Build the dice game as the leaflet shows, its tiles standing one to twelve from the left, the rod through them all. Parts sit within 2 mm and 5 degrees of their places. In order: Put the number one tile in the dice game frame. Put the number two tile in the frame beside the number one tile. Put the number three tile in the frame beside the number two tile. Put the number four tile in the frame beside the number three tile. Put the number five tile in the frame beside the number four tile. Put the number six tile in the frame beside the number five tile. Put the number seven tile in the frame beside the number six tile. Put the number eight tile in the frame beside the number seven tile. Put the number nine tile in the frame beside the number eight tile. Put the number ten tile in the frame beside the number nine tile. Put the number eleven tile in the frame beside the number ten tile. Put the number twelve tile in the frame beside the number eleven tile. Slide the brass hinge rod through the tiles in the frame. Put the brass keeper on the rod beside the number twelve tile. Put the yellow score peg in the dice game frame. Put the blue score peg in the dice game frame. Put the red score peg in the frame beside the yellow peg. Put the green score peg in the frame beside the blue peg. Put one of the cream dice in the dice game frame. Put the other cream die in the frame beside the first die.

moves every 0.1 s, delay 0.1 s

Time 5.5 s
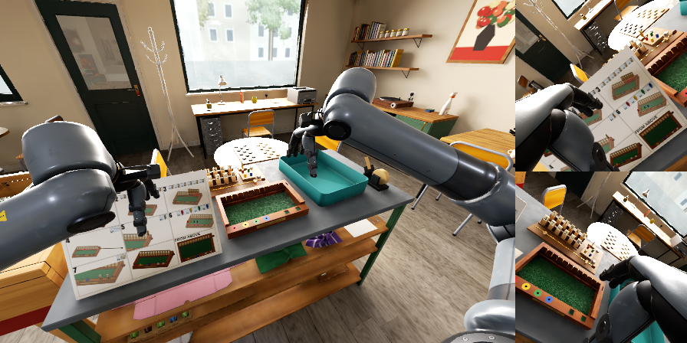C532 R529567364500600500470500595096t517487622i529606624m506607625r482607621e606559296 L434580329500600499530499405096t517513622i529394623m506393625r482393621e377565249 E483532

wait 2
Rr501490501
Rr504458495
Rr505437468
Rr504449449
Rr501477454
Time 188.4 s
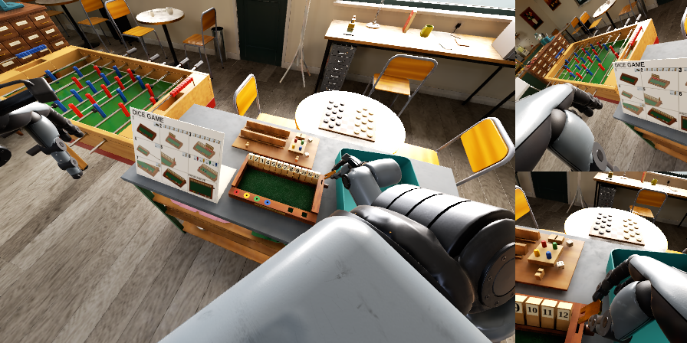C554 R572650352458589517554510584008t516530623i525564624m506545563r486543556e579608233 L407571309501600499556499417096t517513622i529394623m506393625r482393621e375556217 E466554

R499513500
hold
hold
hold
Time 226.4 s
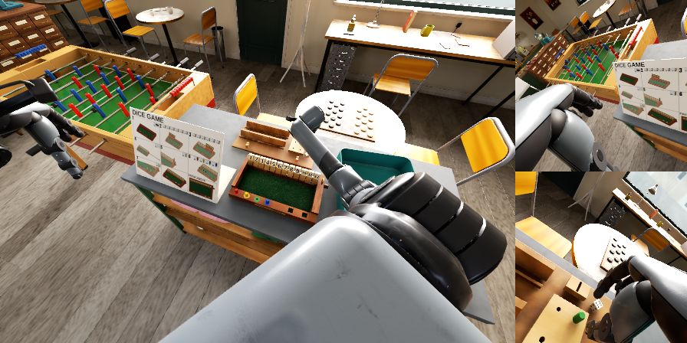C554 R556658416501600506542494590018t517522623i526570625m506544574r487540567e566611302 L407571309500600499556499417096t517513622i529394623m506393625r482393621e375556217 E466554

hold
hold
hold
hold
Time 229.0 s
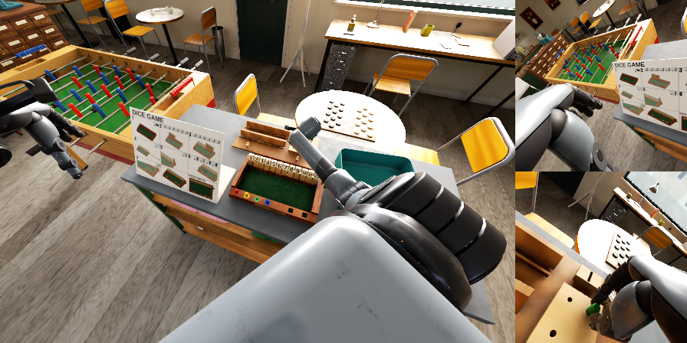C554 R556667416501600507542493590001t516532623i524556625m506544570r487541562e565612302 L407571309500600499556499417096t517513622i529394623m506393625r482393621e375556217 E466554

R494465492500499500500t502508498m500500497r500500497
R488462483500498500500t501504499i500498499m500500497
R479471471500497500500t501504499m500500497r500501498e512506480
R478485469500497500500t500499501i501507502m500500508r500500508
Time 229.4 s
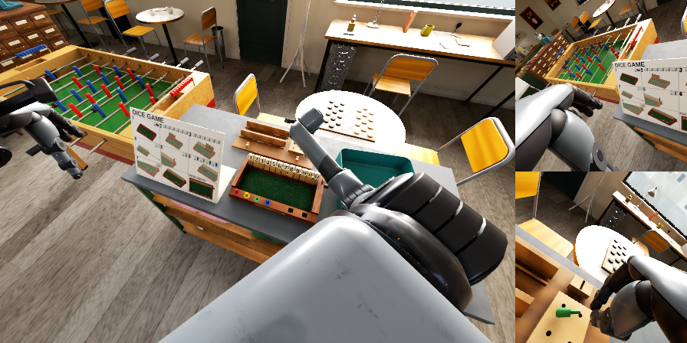C554 R553654412501600507541493591000t517537622i524549623m506544567r487541559e568613299 L407571309501600499556499417096t517513622i529394623m506393625r482393621e375556217 E466554

R488495482i500503501
R496499496499499500500t500503499i500498499m500500505r500500504
Rt501506498i500494497m500500497r500500497
Rt500498501i500504501m500500501r500500501
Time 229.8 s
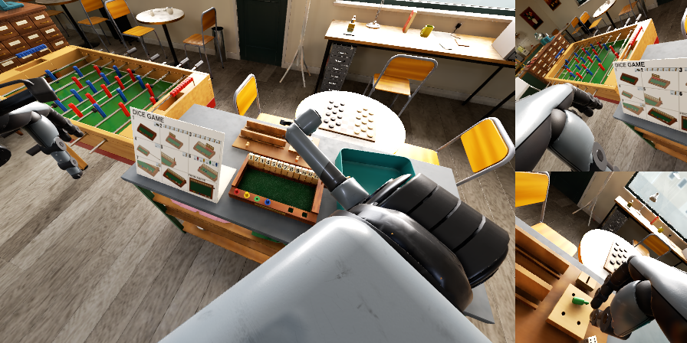C554 R547650404501600507538493592000t517538622i524551623m506544573r487541565e570614294 L407571309501600499556499417096t517513622i529394623m506393625r482393621e375556217 E466554

R501501500t500500501i500502501m500500502r500500502
Rm500500501r500500501
R500499499t501505499i500495499m500500497r500500497
R500498501500499498500t500502499i500498499m500500498r500500498
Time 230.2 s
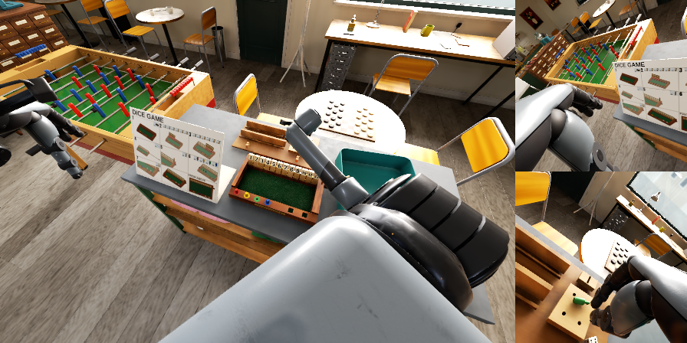C554 R547650404501600507538493592000t517538623i524553624m506543573r487540565e570614293 L407571309501600499556499417096t517513622i529394623m506393625r482393621e375556217 E466554

R500497503499498496500t500495500i501506501m500500501r500500501
R500497506498497493500t499489501i501513502m500500503r500500503
R500498509498495490500t500488501i501513501m500500503r500500503
R500499511498494487500
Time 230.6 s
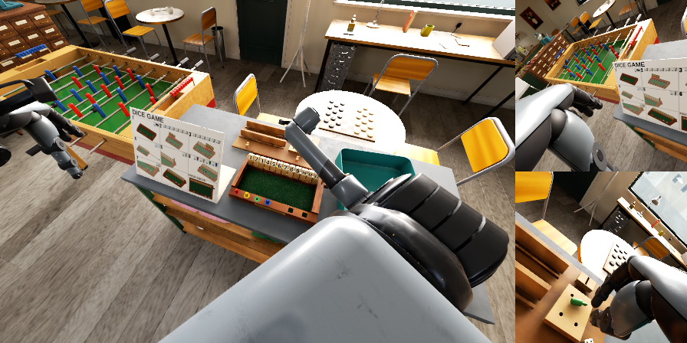C554 R548649406509599505534492594003t517532623i525560625m506543573r487540566e570612297 L407571309500600499556499417096t517513622i529394623m506393625r482393621e375556217 E466554

R499501511497494486500
R500500511497494485500t500499500
R500500511497493485500
R500500511497493486500
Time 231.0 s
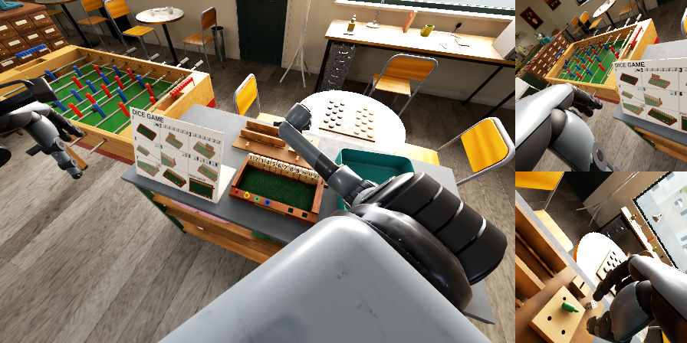C554 R548649411530595503523490597012t517526623i525566624m506543575r487540567e568609304 L407571309500600499556499417096t517513622i529394623m506393625r482393621e375556217 E466554

R500501510497494487500
R500500508498495489500
R500500506499496491500
R500500504499497495500
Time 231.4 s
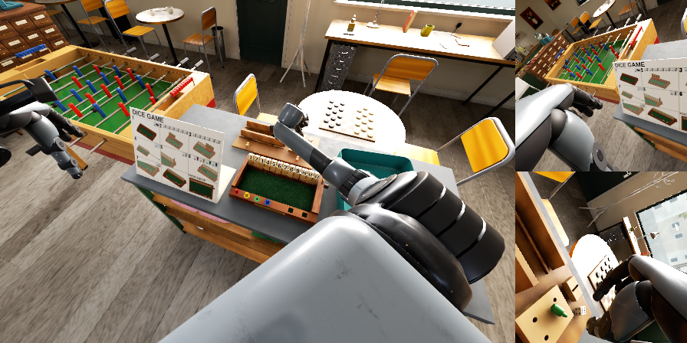C554 R549649415547588502513490599012t517526624i525566624m506543575r487540567e565607309 L407571309500600499556499417096t517513622i529394623m506393625r482393621e375556217 E466554

hold
hold
hold
Rt500498500i500504501
Rt499488502i501515503
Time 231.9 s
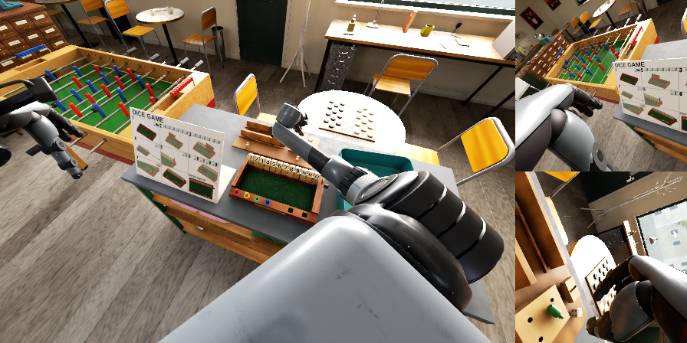C554 R549649415550587503511491599012t517526624i525566625m506543575r487540567e565606310 L407571309500600499556499417096t517513622i529394623m506393625r482393621e375556217 E466554

Rt500474502i503527502
Rt500468499i503529499
Rt501473496i503524496
hold
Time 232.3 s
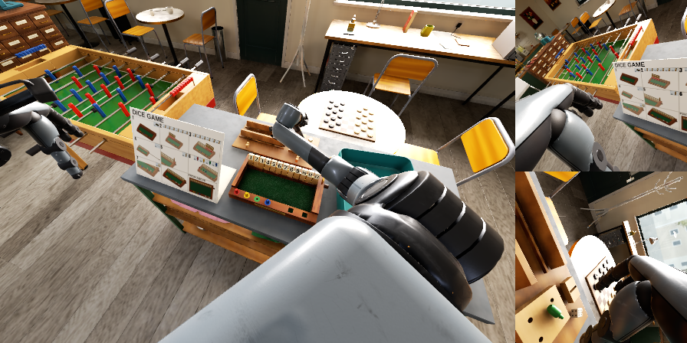C554 R549649415550587503511491599055t517498625i528596626m506543575r487540567e565606310 L407571309501600499556499417096t517513622i529394623m506393625r482393621e375556217 E466554

hold
hold
hold
Rt500511502i499490502
Rt500516501i499484501
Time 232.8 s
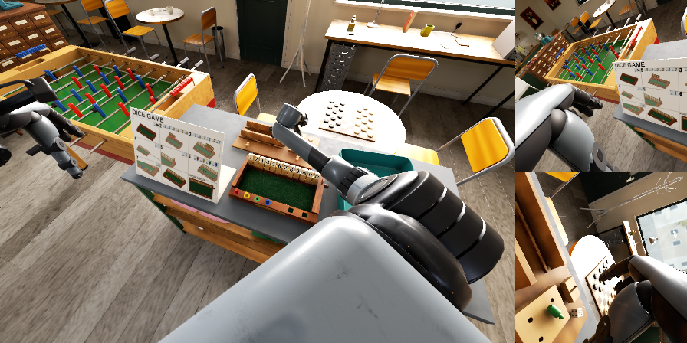C554 R549649415549587503511491599070t517487622i529605624m506543575r487540567e565606310 L407571309501600499556499417096t517513622i529394623m506393625r482393621e375556217 E466554

Rt500516497i499485499
Rt500512492i499489493
Rt500512485i499489486
Rt500511487i500490486
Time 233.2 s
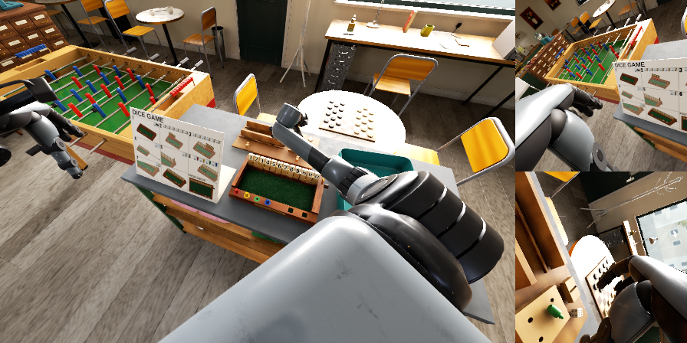C554 R549649415549587503511491599039t517508618i527585620m506543575r487540567e565606310 L407571309501600499556499417096t517513622i529394623m506393625r482393621e375556217 E466554

Rt500510492i499490491
Rt500510497i499490497
Rt500505500i500495500
Ri500495500
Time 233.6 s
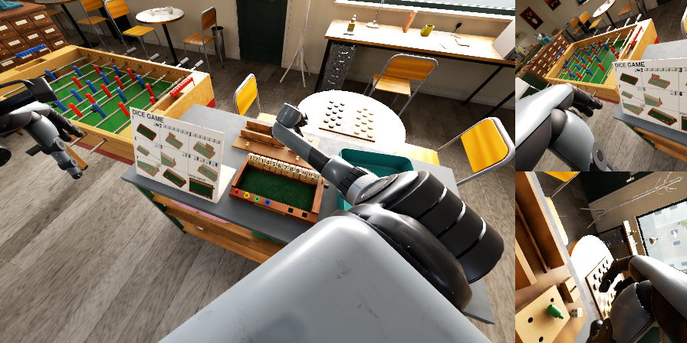C554 R549649415549587503511491599019t517521607i526571609m506543575r487540567e565606310 L407571309501600499556499417096t517513622i529394623m506393625r482393621e375556217 E466554

Ri500496500
Rt500501500
Rt500503500
Rt500502500
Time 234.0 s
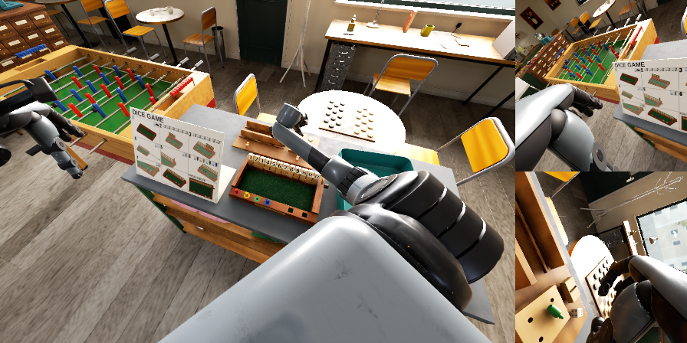C554 R549649415549587503511491599016t517523608i526567609m506543575r487540567e565606310 L407571309501600499556499417096t517513622i529394623m506393625r482393621e375556217 E466554

Rt500502499i500497499m500500499r500500499
Rt500501500i500499500m500501500r500500501
R500505500t500502499i500498499r500499500
R500512500t500501500i500501500m500500501r500500501
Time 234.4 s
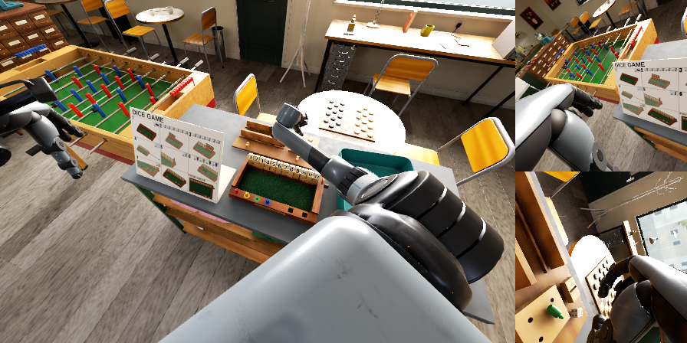C554 R549650415550587503511491599012t518526608i526565608m506544574r487540567e565606310 L407571309501600499556499417096t517513622i529394623m506393625r482393621e375556217 E466554

R500518500
R500521499
R500522499
R501521500
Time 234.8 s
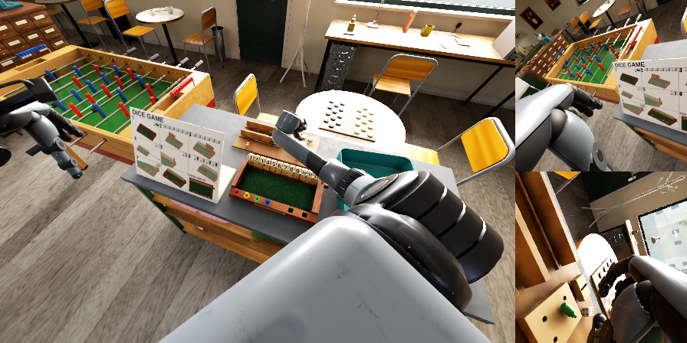C554 R549658415550587503511491599012t518526608i526566608m506544575r487540567e563608309 L407571309500600499556499417096t517513622i529394623m506393625r482393621e375556217 E466554

R502520500r500500499
R505518500
R505512500
hold
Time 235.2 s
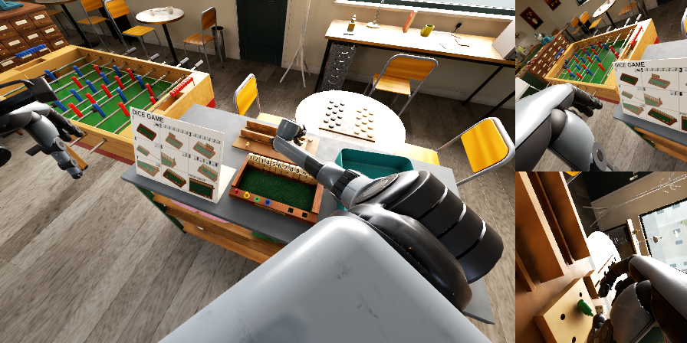C554 R551666416550587502511491599012t518526608i526566608m506544575r487540567e561608309 L407571309501600499556499417096t517513622i529394623m506393625r482393621e375556217 E466554

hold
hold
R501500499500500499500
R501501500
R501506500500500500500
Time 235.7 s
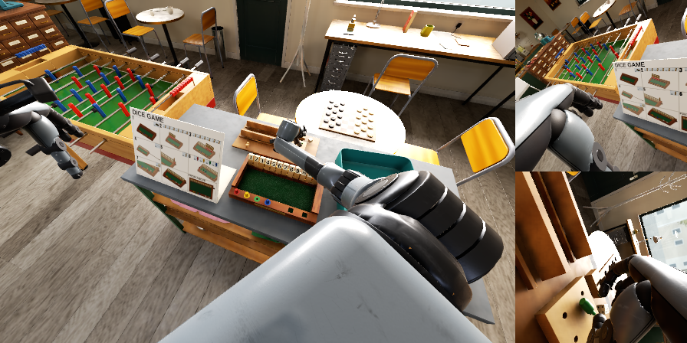C554 R551666415550586503511490599012t518526608i526566608m506544575r487540566e561609309 L407571309501600499556499417096t517513622i529394623m506393625r482393621e375556217 E466554

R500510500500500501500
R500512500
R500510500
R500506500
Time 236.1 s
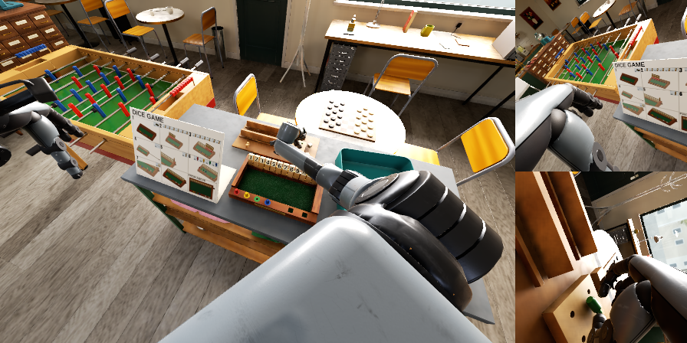C554 R551670416550587503511491599012t518526608i526566608m506544575r487540566e559609309 L407571309500600499556499417096t517513622i529394623m506393625r482393621e375556217 E466554

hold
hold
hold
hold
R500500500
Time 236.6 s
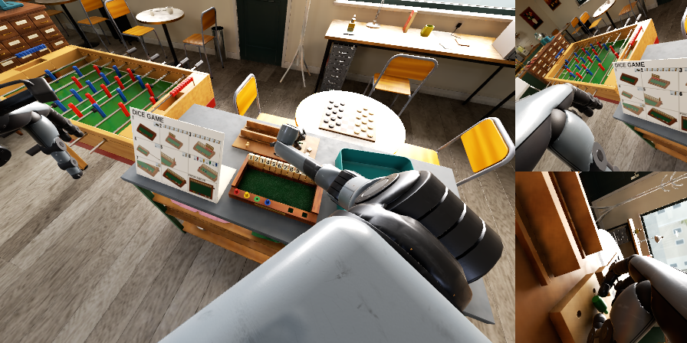C554 R551671416550587503511490599012t518526608i526566608m506544575r487540566e559609309 L407571309501600499556499417096t517513622i529394623m506393625r482393621e375556217 E466554

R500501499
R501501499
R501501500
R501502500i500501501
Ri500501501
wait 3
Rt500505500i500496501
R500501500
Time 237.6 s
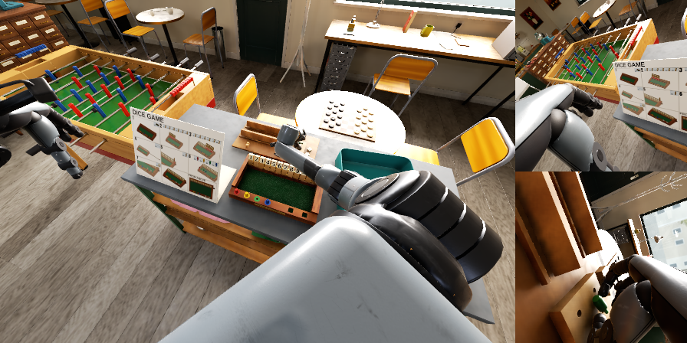C554 R551672416549587503511490599012t518526607i526565608m506544575r487540566e559609310 L407571309501600499556499417096t517513622i529394623m506393625r482393621e375556217 E466554

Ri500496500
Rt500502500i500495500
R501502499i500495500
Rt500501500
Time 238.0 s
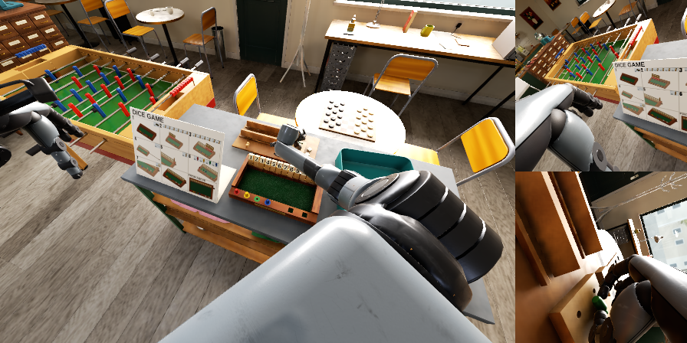C554 R551671416549587503511490599004t518531608i525560608m506544575r487540566e559609309 L407571309501600499556499417096t517513622i529394623m506393625r482393621e375556217 E466554

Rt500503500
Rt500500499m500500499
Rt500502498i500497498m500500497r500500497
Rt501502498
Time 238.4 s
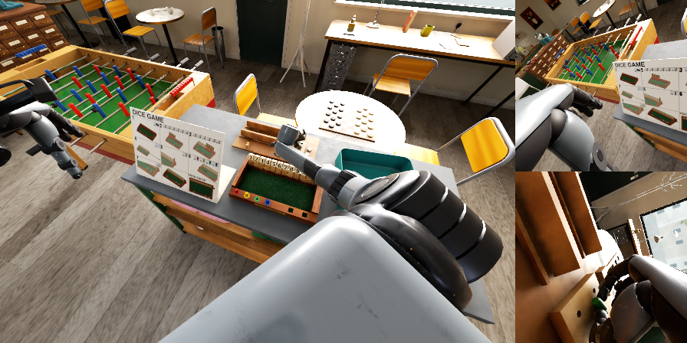C554 R551671416549587503511490599003t517532608i525558608m506544574r487540566e559609309 L407571309501600499556499417096t517513622i529394623m506393625r482393621e375556217 E466554

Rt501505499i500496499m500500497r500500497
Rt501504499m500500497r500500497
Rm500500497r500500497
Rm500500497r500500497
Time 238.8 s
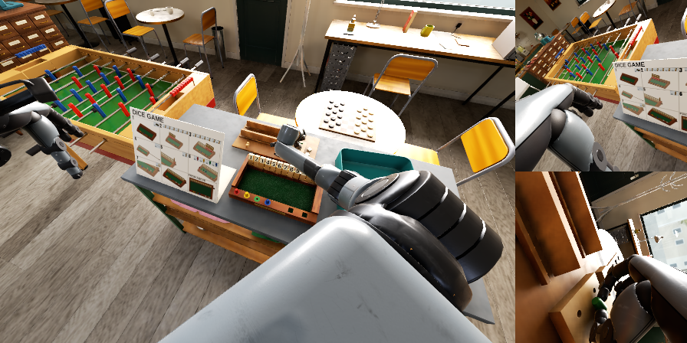C554 R552672416549587503511490599002t518532607i525557608m506544570r487540562e559609309 L407571309501600499556499417096t517513622i529394623m506393625r482393621e375556217 E466554

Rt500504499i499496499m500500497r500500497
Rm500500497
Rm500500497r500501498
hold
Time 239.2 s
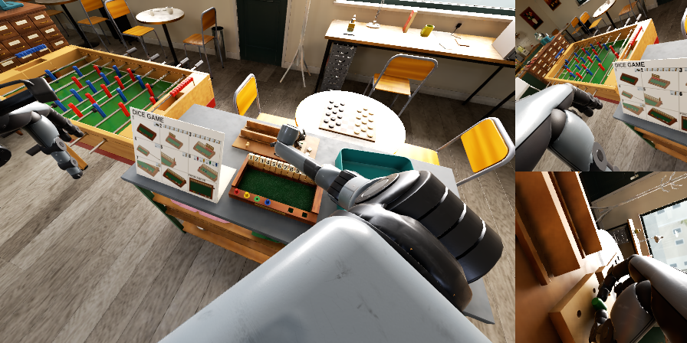C554 R551671416549587503511490599002t517532607i525557609m506544567r487540559e559609309 L407571309501600499556499417096t517513622i529394623m506393625r482393621e375556217 E466554

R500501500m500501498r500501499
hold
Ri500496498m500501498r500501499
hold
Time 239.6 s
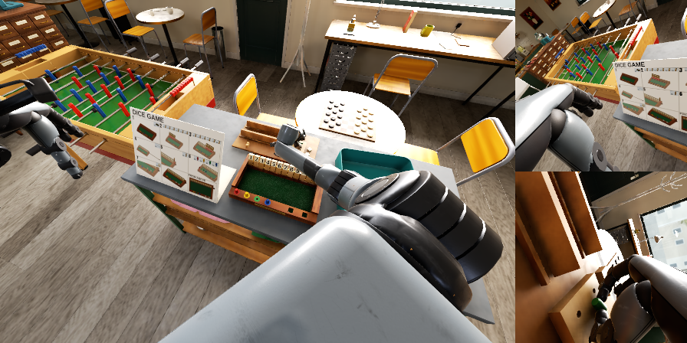C554 R551671416549587503511490599002t517532607i525557609m506545564r487542557e559609310 L407571309501600499556499417096t517513622i529394623m506393625r482393621e375556217 E466554

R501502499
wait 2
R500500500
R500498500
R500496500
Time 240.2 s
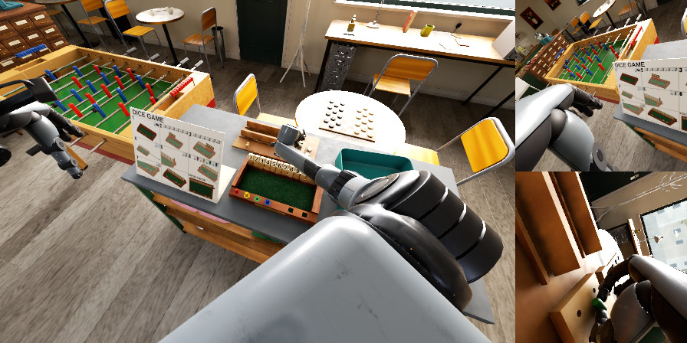C554 R551671416549587503511491599002t517532607i525557609m506545563r486542557e559609309 L407571309501600499556499417096t517513622i529394623m506393625r482393621e375556217 E466554

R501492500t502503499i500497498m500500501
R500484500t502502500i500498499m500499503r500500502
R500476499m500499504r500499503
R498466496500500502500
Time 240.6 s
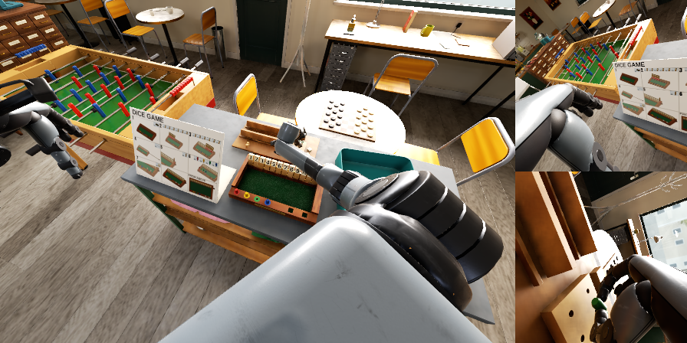C554 R551666416549587503511490599002t518532608i525557609m506544565r487542558e562609308 L407571309501600499556499417096t517513622i529394623m506393625r482393621e375556217 E466554

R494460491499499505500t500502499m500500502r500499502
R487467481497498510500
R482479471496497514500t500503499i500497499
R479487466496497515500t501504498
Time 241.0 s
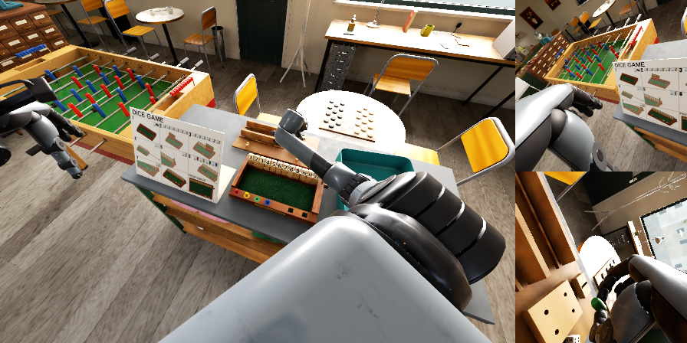C554 R547652409539592502509494599002t517532608i525557609m506544568r487541560e569610302 L407571309501600499556499417096t517513622i529394623m506393625r482393621e375556217 E466554

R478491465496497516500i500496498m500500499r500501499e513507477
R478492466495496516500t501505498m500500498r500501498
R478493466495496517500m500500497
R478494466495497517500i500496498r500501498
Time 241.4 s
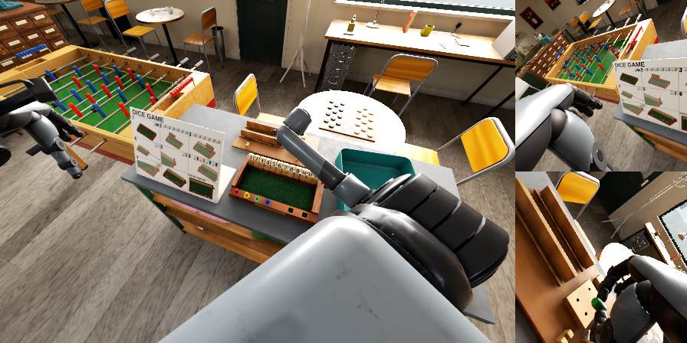C554 R537648394517599498504501600002t518532607i525557609m506544566r487542559e574613291 L407571309501600499556499417096t517513622i529394623m506393625r482393621e375556217 E466554

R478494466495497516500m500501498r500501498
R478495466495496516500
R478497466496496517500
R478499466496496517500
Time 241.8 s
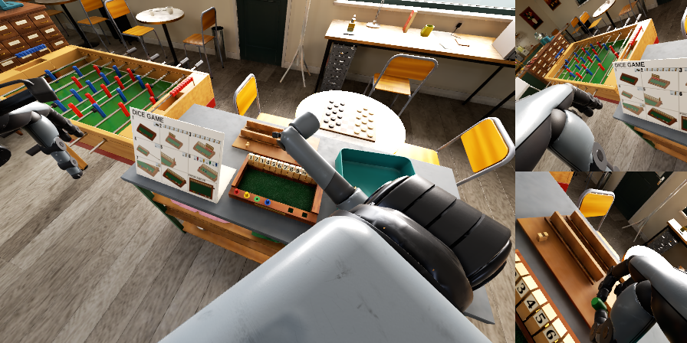C554 R526646379493599492497508600002t517532607i525557609m506545564r486543557e574617280 L407571309501600499556499417096t517513622i529394623m506393625r482393621e375556217 E466554

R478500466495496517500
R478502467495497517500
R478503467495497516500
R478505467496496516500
